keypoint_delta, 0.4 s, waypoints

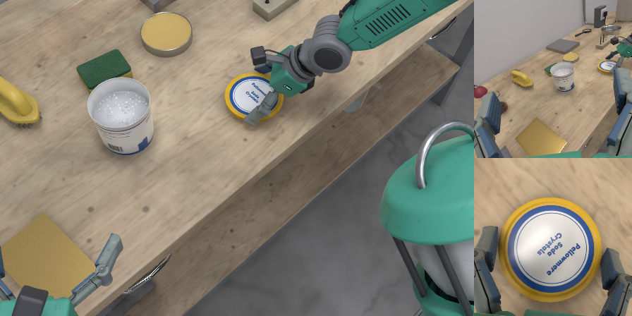R 39 890 661, -58 81 10, 18 0 98, 109. L -202 597 239, -4 18 98, 100 0 4, 116. Camera 1810, 1 86 50, 100 -1 0

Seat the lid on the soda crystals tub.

R404386474512499501485499473 L500500499500500500500499500
